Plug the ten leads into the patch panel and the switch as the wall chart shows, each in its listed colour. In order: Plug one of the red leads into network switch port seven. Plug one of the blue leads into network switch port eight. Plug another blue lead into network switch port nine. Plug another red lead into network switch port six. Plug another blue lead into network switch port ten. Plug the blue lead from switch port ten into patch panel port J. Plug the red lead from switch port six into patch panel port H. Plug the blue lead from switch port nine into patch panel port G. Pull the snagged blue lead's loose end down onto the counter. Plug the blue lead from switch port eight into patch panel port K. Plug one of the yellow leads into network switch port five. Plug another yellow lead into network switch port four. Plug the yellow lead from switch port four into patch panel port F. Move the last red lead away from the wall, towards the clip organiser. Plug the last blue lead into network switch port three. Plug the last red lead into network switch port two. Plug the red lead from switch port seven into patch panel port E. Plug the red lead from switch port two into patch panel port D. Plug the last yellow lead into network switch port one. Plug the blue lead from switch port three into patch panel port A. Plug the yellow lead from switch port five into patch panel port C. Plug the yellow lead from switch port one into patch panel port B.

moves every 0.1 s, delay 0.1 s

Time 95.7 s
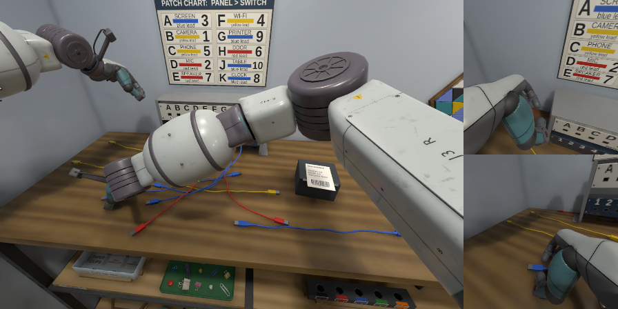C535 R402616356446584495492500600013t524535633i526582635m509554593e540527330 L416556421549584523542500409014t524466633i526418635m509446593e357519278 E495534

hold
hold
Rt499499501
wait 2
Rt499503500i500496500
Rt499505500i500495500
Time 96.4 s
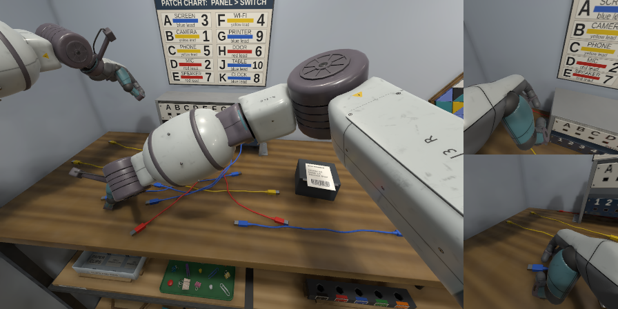C535 R402616356446584496492500600013t525534633i526582635m509554593e540526330 L416556421549584523542500409014t524466633i526418635m509446593e357519278 E495534

Ri501495500
Ri501495500
Ri501495500
Ri500495500
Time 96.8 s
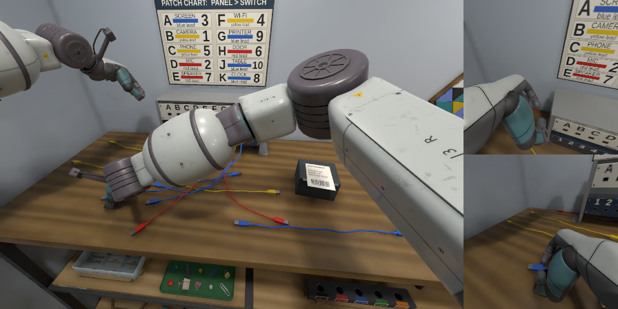C535 R402616356446584495492500600006t525539633i527576635m509554593e540526330 L416556421549584523542500409014t524466633i526418635m509446593e357519278 E495534

Rt499502500i500495500
Rt499503500i500495500
Rt499500500i500499500
Rt500503499i501497498m500500498
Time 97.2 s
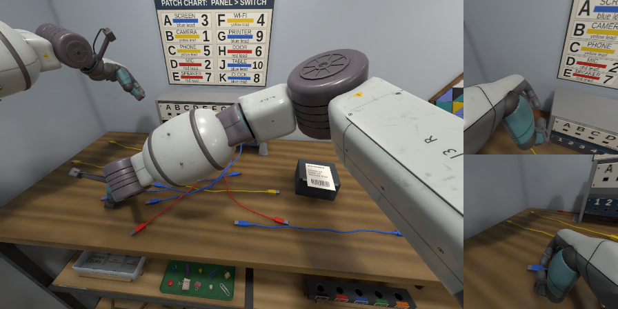C535 R402616356446584496492500600003t525540633i527571636m509554593e540526330 L416556421549584523542500409014t524466633i526418635m509446593e357519278 E495534

Rt500507497i501494496m500499496
Rt501509496i502492495
Rm500500496
Rt500509497i502491496m500500496
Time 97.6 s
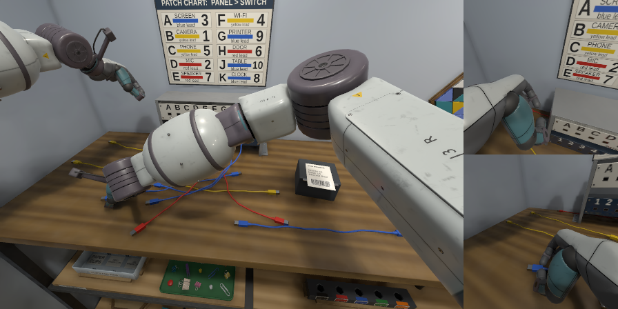C535 R402616356446584496492500600001t525541632i527571635m509553589e540526330 L416556421549584523542500409014t524466633i526418635m509446593e357519278 E495534

R500495500m500500496
R500485500m500500496
R500471499t500508497i501492496m500500496
R500458497t500504498i500495497m500500496e505469495 Le500500500
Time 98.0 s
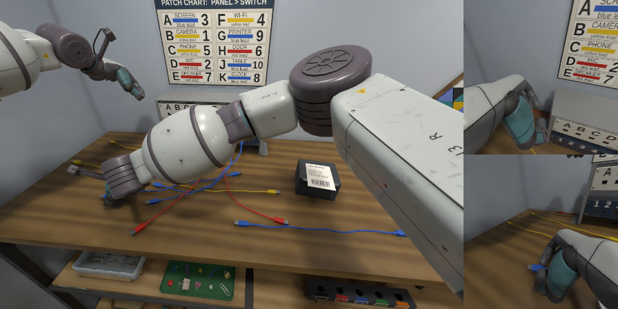C535 R402612356446584496492500600001t525541633i528571636m509554584e540525329 L416556421549584523542500409014t524466633i526418635m509446593e357518278 E495534

R504449494500502500500t500504499i500495498m500500496e507463493
R512447490500505500500m500501497e511459491
R522450488500509499500t500505498i501494497
R530451488500512499500t501507497m500502499
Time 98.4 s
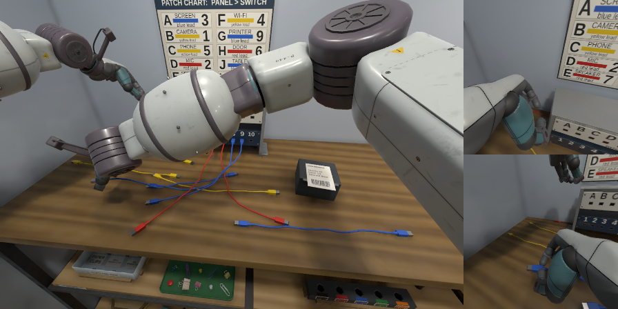C535 R406593353445584499497500600002t524540633i527571636m509554580e544511327 L416556421549584523542500409014t524466633i526418635m509446593e357519278 E495534

R534453489500514499500t501508497i502492496e527475493
R536454490499515500500e528485495
R537456490499515499500t501509497i502491495e525483493
R537456491500515499500e524490495
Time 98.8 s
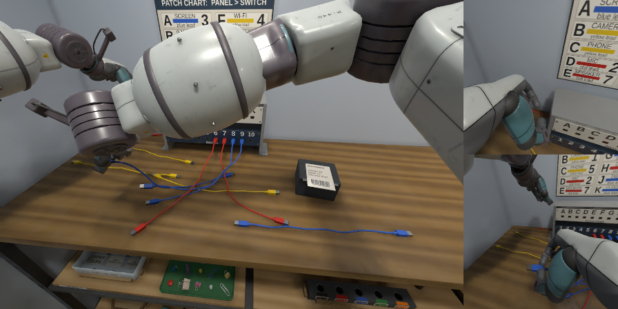C535 R420573349446583509517500599002t525541633i528571636m509556579e554500324 L416556421549584523542500409014t524466633i526418635m509446593e357519278 E495534

R536455490500515499500t501510496i501489494e523488494
R536455490499516499500e519479490
R536454490499516498500e516472486
R536455490499516498500e516486492
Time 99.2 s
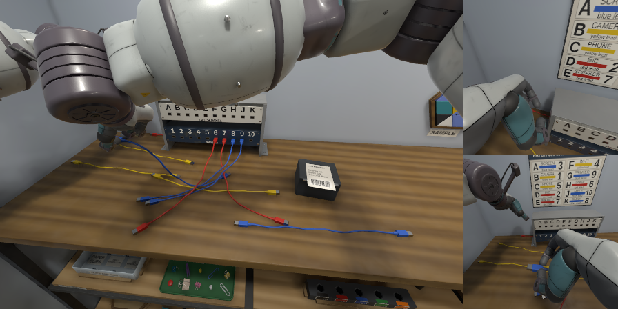C535 R435555346449584520537500593002t525541633i527571636m509556579e563494321 L416556421549584523542500409014t524466633i526418635m509446593e357519278 E495534

R536456490499515499500e516489492
R536456492500515499500e515481488
R536455491500516499500
R536454490499516499500
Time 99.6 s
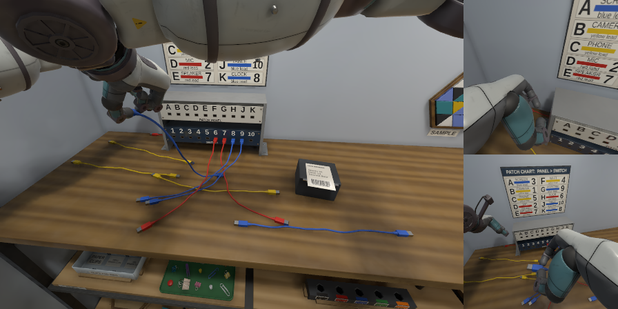C535 R450537342454584530556500583002t525541633i527571636m509556579e571487316 L416556421549584522542500409014t524466633i526418635m509446593e356519277 E495534

R538458492499517499500
R541464497499519498500
R543476505499520498500
R543490513499521499500e513488488
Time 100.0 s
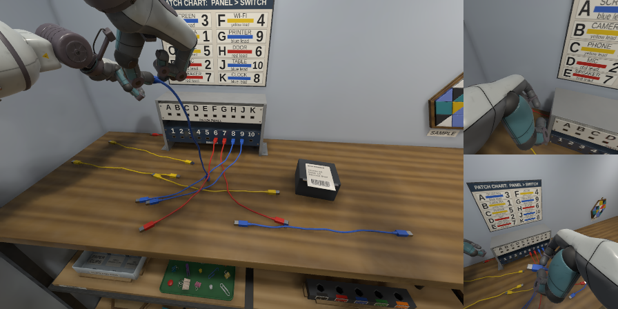C535 R466521340463584539574501567002t525541633i527571636m509556579e577478310 L416556421549584523542500409014t524466633i526418635m509446593e357519278 E495534

R541508521500520499500e512491490
R538522527500519499500e509501498
R534533530499518499500e506512507
R531539532499517499500e504518511
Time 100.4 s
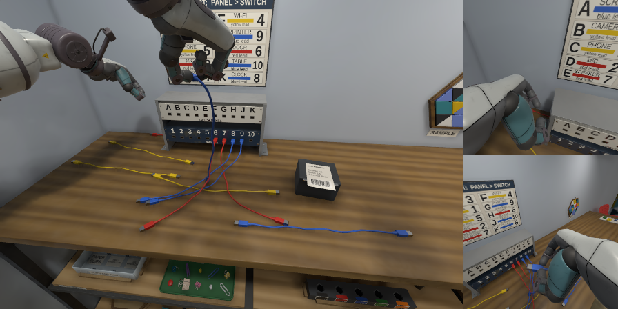C535 R483525349475584547589501545002t525541633i527571636m509556579e583475306 L416556421549584523542500409014t524466633i526418635m509446593e357519278 E495534

R529541532500516499500
R529540532500516499500
R529539532500516499500
R528539531500516499500
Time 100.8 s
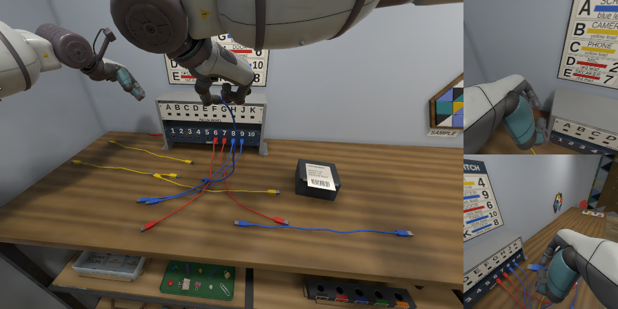C535 R495541362487585551597501524002t525541633i527571636m509556579e585483311 L416556421549584523542500409014t524466633i526418635m509446593e357519278 E495534

R528540531500515500500e498512507
R528540531500515500500e496505504
R527540531500514500500e496510506
R524542530500513500500e496521511
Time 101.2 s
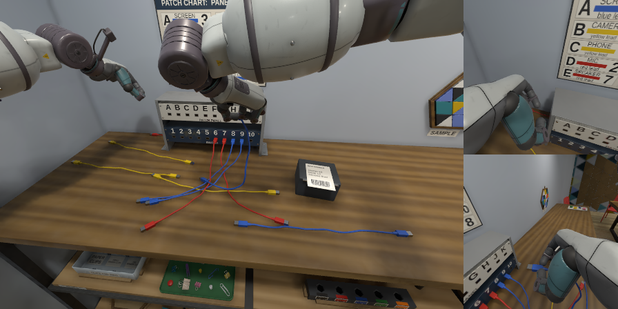C535 R507558375498585552600501502002t525541633i527571636m509556579e585490314 L416556421549584523542500409014t524466633i526418635m509446593e357519278 E495534

R521546529500511500500
R517549527501509499500
R512551524501506499500
R507552522
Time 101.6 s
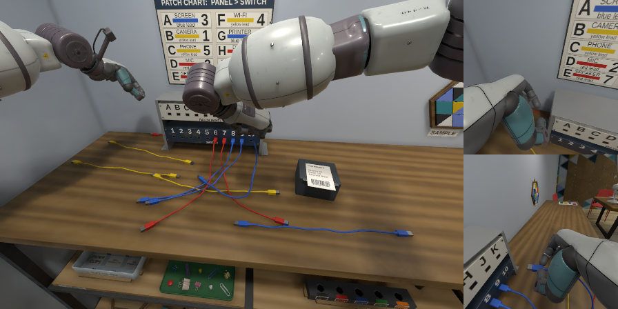C535 R516577386506585552599501487002t525541633i527571636m509556579e583500319 L416556421549584523542500409014t524466633i526418635m509446593e357519278 E495534

R504548525
R503540530e488524510
R503527532e489516507
R502516528
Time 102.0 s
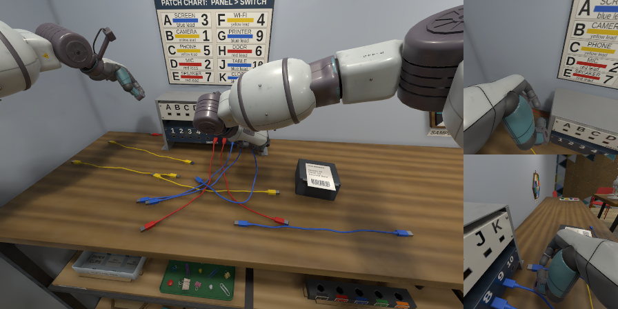C535 R518595398507585552599500486002t525541633i527571636m509556579e579511324 L416556421549584523542500409014t524466633i526418635m509446593e357518278 E495534

R501506519
R500502508
R500499502t501509497i502491496
Rt501508497i502492496m500500499
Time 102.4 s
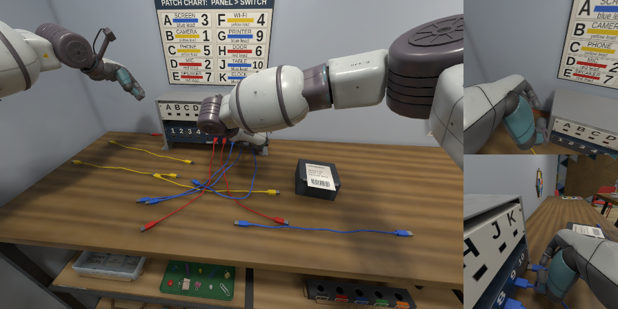C535 R518598404507585552599500486002t524541633i527571636m509556579e576515326 L416556421549584523542500409014t524466633i526418635m509446593e357519278 E495534

Rt500507498
Rt500505498i501494497
hold
hold
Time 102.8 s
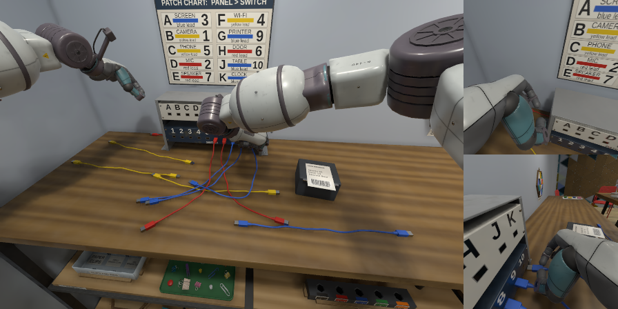C535 R518598404507585552599501486002t524541633i528571636m509556578e577515326 L416556421549584523542500409014t524466633i526418635m509446593e357519278 E495534

R500500503499500500500t501506498i501493497m500500501
R501500505498500499500t501509496i501490495
R501500506t501511495i502489494
R501500506
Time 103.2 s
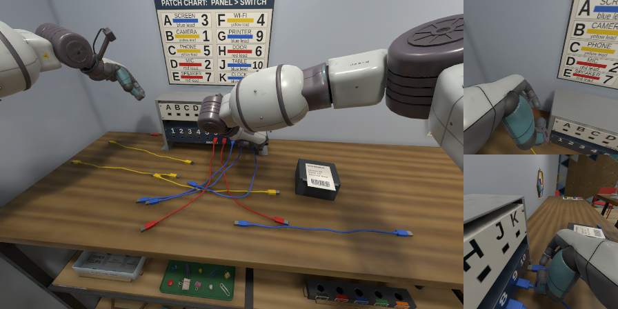C535 R519598406507586551599500487002t524541633i527570636m509556579e576515326 L416556421549584523542500409014t524466633i526418635m509446593e357519278 E495534

R501500507t501512495i502488493
R501500507t502514494i502486492
Rt502511496i502489494m500500499
Rt502513495i503487493
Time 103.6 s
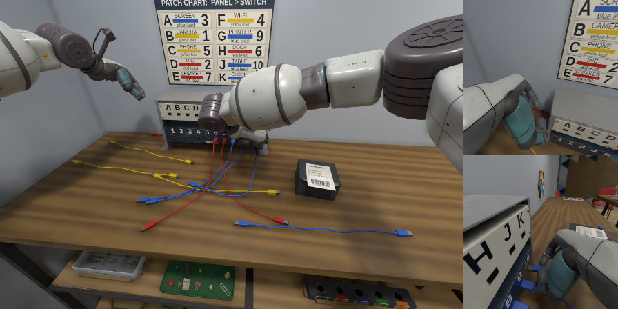C535 R519597408507586550599500487001t523541633i527571636m509556579e575515326 L416556421549584523542500409014t524466633i526418635m509446593e357519278 E495534

Rt502515493i503485491
R501501502t503517492i504482490
Rt503519490i503481488
Rt504521489i505479487
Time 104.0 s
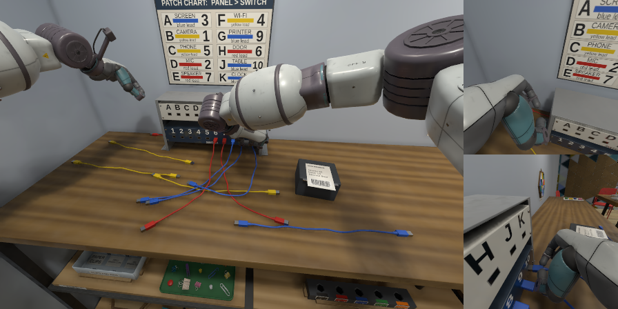C535 R519597408507586551599500487001t523542633i527571636m509556578e575515326 L416556421549584523542500409014t524466633i526418635m509446593e357519278 E495534

Rt504522488i505478486
hold
hold
R500502504501501499500
R501502506
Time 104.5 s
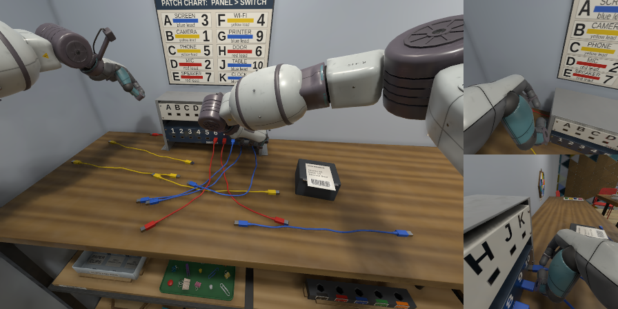C535 R519597408507586551599500487001t523542633i527571636m509556578e575515326 L416556421549584523542500409014t524466633i526418635m509446593e357519278 E495534

R501502506501501499500
hold
hold
hold
